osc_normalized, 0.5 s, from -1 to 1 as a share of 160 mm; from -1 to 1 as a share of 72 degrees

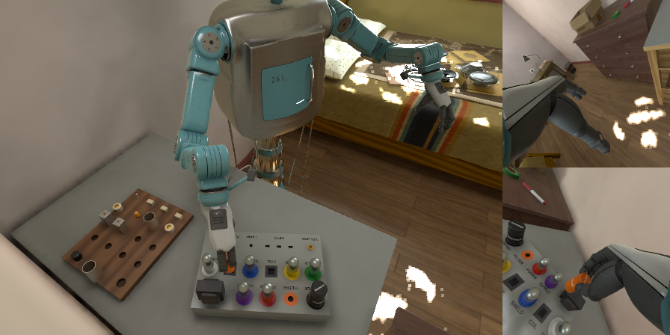R 539 -426 221, 0 -1 -100, 93 -37 0, 18, tips 15 32 124, 23 64 125, 5 65 125. L 397 423 206, 0 0 -100, -100 0 0, 96, tips 15 12 123, 21 -106 124, 4 -106 125. Base. Camera 862 -517 816, -64 32 -70, 47 88 -3

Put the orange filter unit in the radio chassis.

[0.507, 0.604, -0.240, 0.004, -0.004, 0.171, 0.93, 0.000, 0.000, 0.000, 0.000, 0.000, 0.000, 0.000, 0.000, 0.000, 0.000, 0.000, 0.000, 0.000, 0.000, 0.000, -1.00, 0.000, 0.000, 0.000, 0.000, 0.000, 0.000, 0.000, 0.000, 0.000, 0.000, 0.000, 0.000]
